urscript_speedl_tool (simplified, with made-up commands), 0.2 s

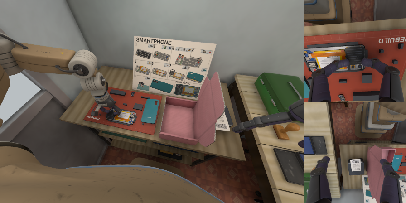R 290 266 91, 0 100 0, -97 0 25, 126, tips 0 -74 146, 0 74 147. L -220 522 304, 1 100 0, -97 1 24, 26, tips 0 22 130, 0 -21 130. Base. Camera 542, 0 80 59, 100 0 0

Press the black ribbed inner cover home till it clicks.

right: speedl(in_tool([0.000, 0.000, 0.000, 0.00, 0.00, 0.00]), a=5)
right: rq_move(0)
right: set_thumb([0.000, 0.000, 0.000])
right: set_index([0.000, 0.000, 0.000])
left: speedl(in_tool([0.000, 0.000, 0.000, 0.00, 0.00, 0.00]), a=5)
left: rq_move(216)
left: set_thumb([0.000, -0.007, 0.000])
left: set_index([0.000, 0.014, 0.000])
set_base([0.000, 0.000, 0.00])
